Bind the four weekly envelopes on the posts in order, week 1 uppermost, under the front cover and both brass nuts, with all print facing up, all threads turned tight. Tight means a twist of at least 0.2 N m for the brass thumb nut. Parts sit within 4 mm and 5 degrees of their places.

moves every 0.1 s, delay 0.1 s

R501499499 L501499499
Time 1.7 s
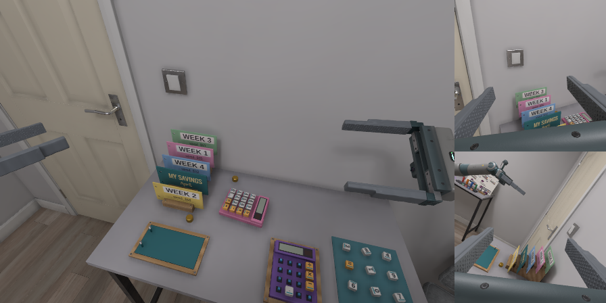C538 R559568330404507526521461590128e624632263 L407566345561507579579487440128e347605221 E504539

B500503499
B500511496
B500523493
B500534489
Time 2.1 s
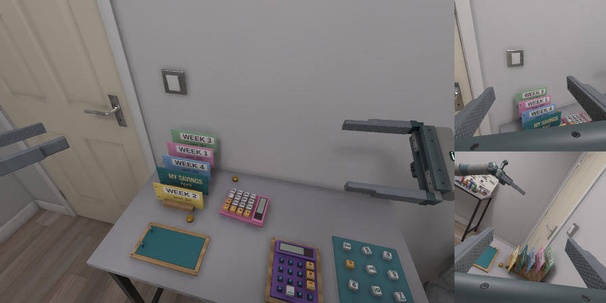C538 R558569330404507526521461590128e623632263 L406566345561507579579487440128e346605221 E504539

L494501499 B500544486
B500553483
B500560481
B500565478
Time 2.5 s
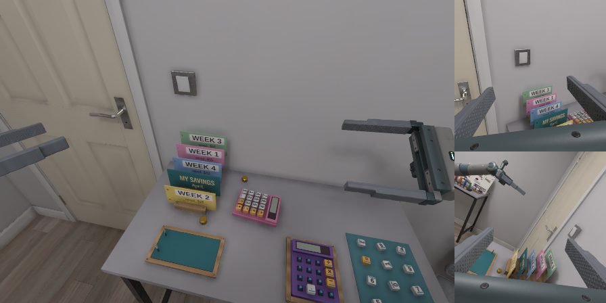C539 R552570333404507528523461589128e615633265 L400568350563507578578487439128e337606228 E504539

B501568477
B501569477
B501568478
R500500499 B500565479
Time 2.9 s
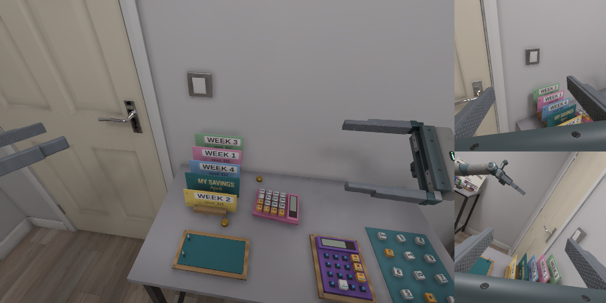C539 R556573333404507528523461589128e620636264 L404571350563507578578486438128e342609228 E504539

B500561480
B500554483
B500546485
B500536488
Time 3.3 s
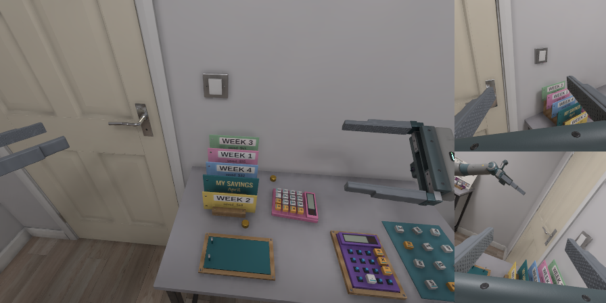C538 R556569338404507526521461590128e624633271 L404567353561507579579486440128e346605228 E504539

B500525491
B500513496
hold
hold
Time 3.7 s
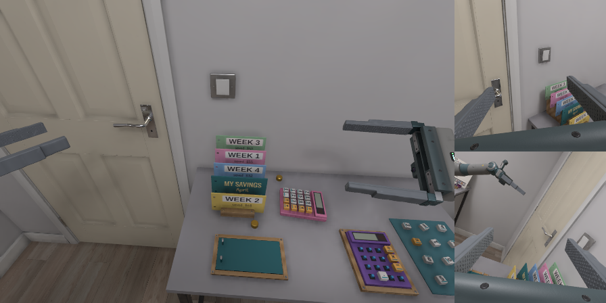C538 R558563335404507526521461590128e624626267 L406561350561507579579486440128e347599226 E504539

hold
hold
hold
hold
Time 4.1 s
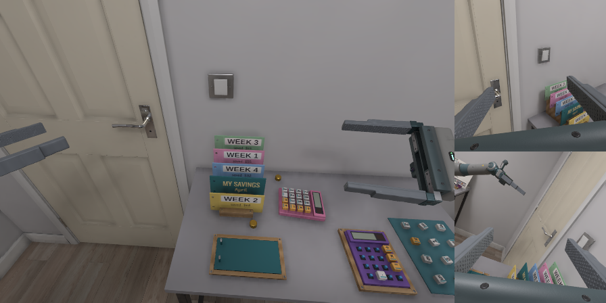C538 R552570333404507526521461590128e618634265 L400568347561507579579486440128e340606223 E504539

hold
hold
E498502
E483517
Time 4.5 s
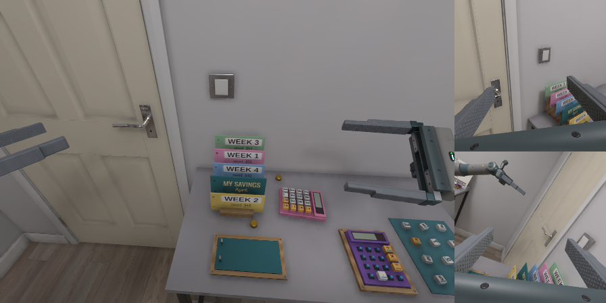C538 R553570333404507526521461590128e618634265 L401568347561507579579486440128e341606223 E504539

E460540
E443557
E446554
hold
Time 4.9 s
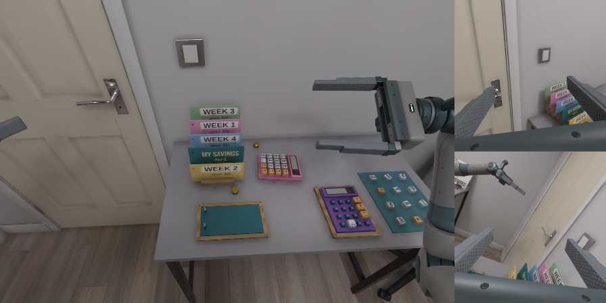C546 R544567342401507514510461592128e617630283 L391565337551507586586486450128e347603207 E493549

hold
hold
hold
hold
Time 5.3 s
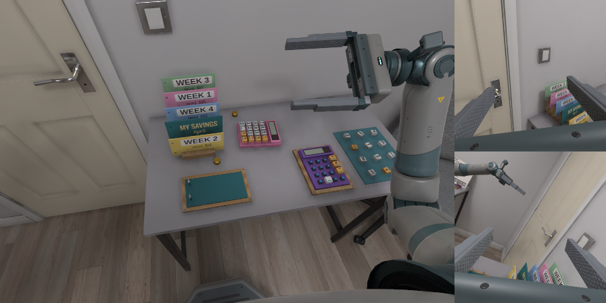C553 R530564351400507501498461592128e610628302 L380562328540507591591486461128e351600193 E490553

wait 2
R497503499501500498484 L505502503499502501460
R492507499502501495500 L510507509499504503460
R482514498504502489500 L520514520497509506460
R475521498506503484500 L528522529496513509460
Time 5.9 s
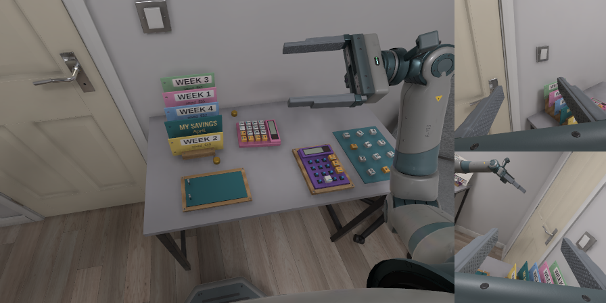C553 R528566351401512502497460592112e611627303 L382564330543509590590488458087e349598195 E490553

R469525498508504481500 L535526535494516511460
R468528498508504480500 L537529538494517512472e468448545
R472524498507504482500 L534526534494515511500e470442543
R478520498506504486500 L527522527495512509500e477449537
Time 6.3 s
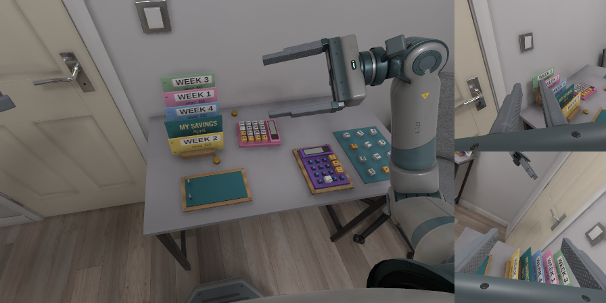C553 R518575351406532508492454588112e612622307 L393573342557520580582495443030e340584209 E490553

R484515498505503489500 L520518520496509507500e485463532
R486512498504502490500 L517515516497508506500e492483531
R487511498504502490500 L516514515497508506500e498503534
R485513499504502490500 L518515518497509506500e505525543
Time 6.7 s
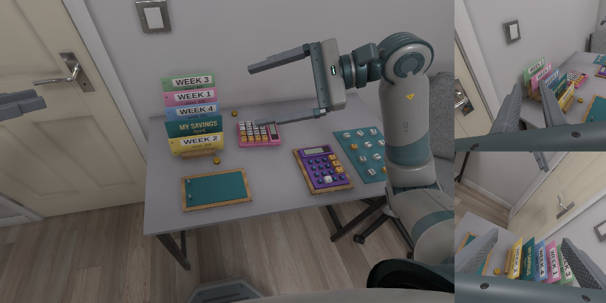C553 R512579350411543513488450586112e611620311 L399579349563528573576499435030e336576219 E490553

R481516499505502488500 L522518523496511507500e512542555
R478519499505503486500 L527521527495512508500e519550566
R475521499506503483500 L531524532495514510500e525548576
R471525499507504481500 L536529537494516512500e529537585
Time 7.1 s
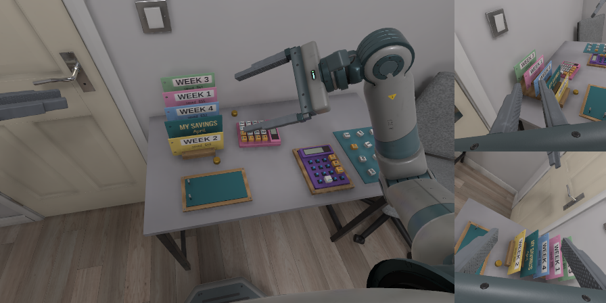C553 R505585350418555518483448584112e606616318 L406585357569537562567501426030e341590237 E490553

R468527498509505478500 L540532541493519513500
R466529498510505477500e461477539 L543534543493520514500
R466528499510505476500e463466543 L543534544493521515500
R466529499509505476500e464458544 L543535544493521515500
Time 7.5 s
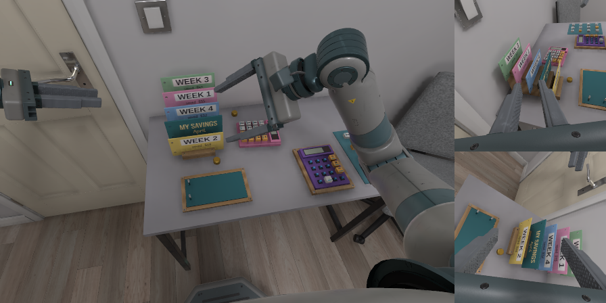C553 R494595350435571528474445579112e595609330 L419596370574551543549503413030e352597265 E490553

R467528498509505476500e459452544 L542535544493520515500
R467528498509505476500e453450542 L542535544492520515500
R467528498510504477500e447451537 L541536540493518514500
R468528499509504478500e446449533 L542537533495515511500
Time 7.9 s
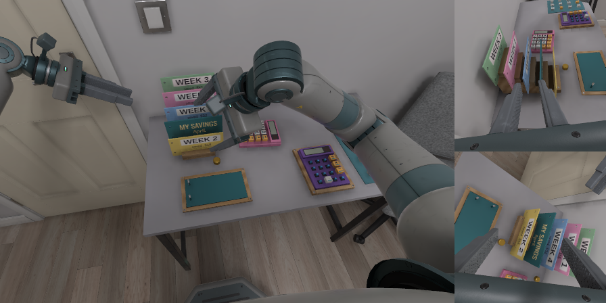C553 R483604350457582539464445576112e580594343 L432608385573565521527501404030e367593292 E490553

R473528502508503481500e453455525 L538535524497510508500
R481525505e473464516 L530528514
R489519505502501494500e489478508 L521519507
R496511503e500489503
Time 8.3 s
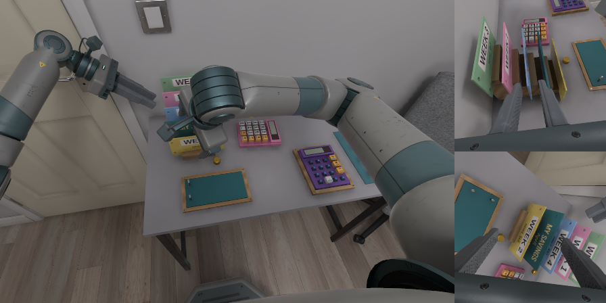C553 R475612351473585546457447573112e568581349 L443618391570570512518500402030e378593302 E490553

R499505501e502495501
R501501500500500500500
hold
hold
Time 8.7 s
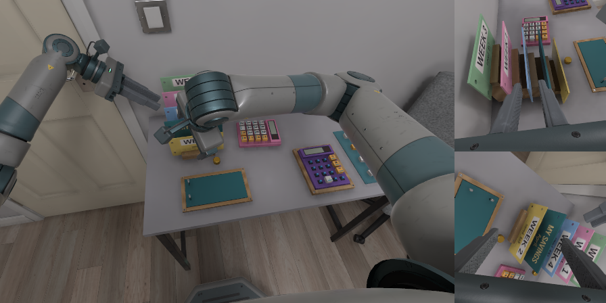C553 R475614351473585546457447573112e568580350 L444619391570570513518500402030e378594302 E490553

hold
hold
L501498498
R501498498
L501498498
L501498498
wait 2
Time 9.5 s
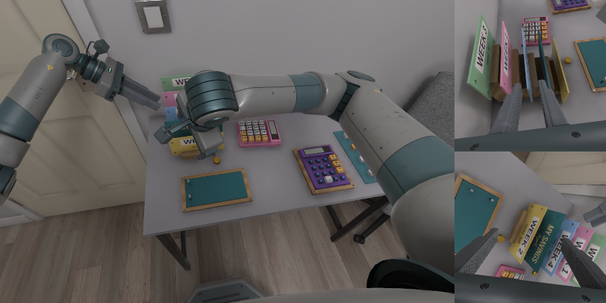C553 R475613351473585546457447573112e568580350 L444619391570570513518500402030e378594302 E490553

hold
L504502500
L508506501
L515513504
L521519506
L525523507500501501500
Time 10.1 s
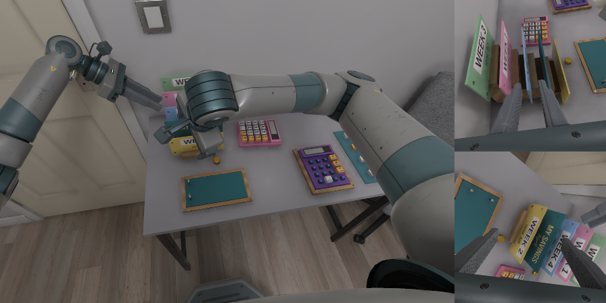C553 R475613351473585546457447573112e568580350 L446621392570570513518500402030e380595303 E490553

L526524508
L522520506
L516515504
L509508502
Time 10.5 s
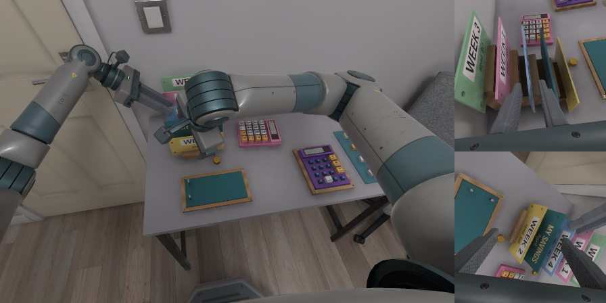C553 R475613351473585546457447573112e568580350 L453628394569571512517500401030e385597305 E490553

hold
hold
hold
L501499499
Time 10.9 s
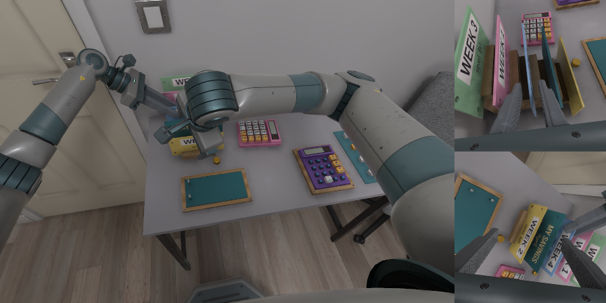C553 R475613351473585546457447573112e568580350 L455631395569571512517500402030e386598306 E490553

hold
L501499499500500500470
hold
hold
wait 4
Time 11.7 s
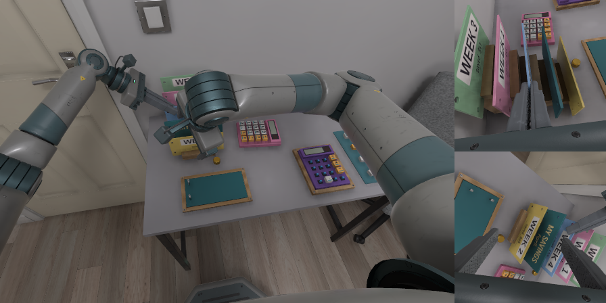C553 R475613351473585546457447573112e568580350 L455631395569571512517500402004e387598306 E490553

hold
L501495499
L501489499
L501476498
L500461497
L501446493499500499500
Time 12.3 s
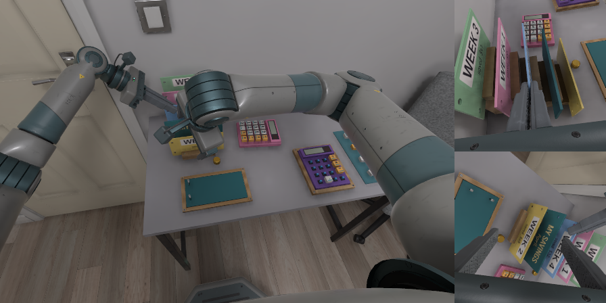C553 R475613351473585546457447573112e568579350 L455627395569571512517500402004e386596306 E490553

L502435488498499499500
L504443481493498497500
L505463474487496495500
L505487470481494493500
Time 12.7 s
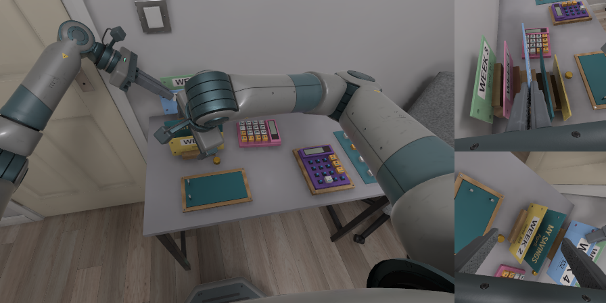C553 R475613351473585546457447573112e568580350 L456609391570570511519496402004e382589308 E490553

L505502469477493492500
L505509469476492491500
L505510469476492491500
L505511469477492491500
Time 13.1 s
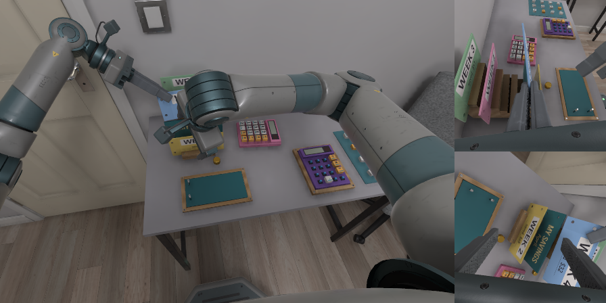C553 R475613351473585546457447573112e568579350 L457609382576565500525471408004e380593305 E490553

L505511469477493491500e500521487
L505511469476493491500
L506511469476493491500
L505510470476492492500
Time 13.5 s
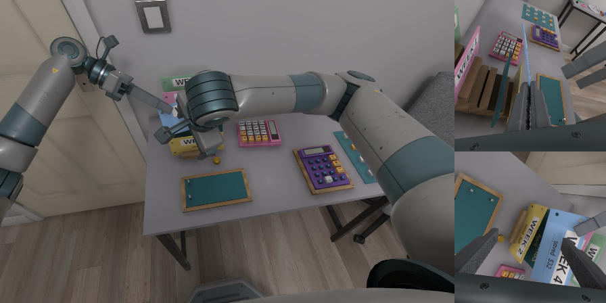C553 R475613351473585546457447573112e568580350 L459613372582556491529446421004e379600299 E490553

L505510470477492492500
R500501500 L505509471477493492500
R498505504e503497501 L505509473479493492500
R495512509e504492502 L504507478482495493500
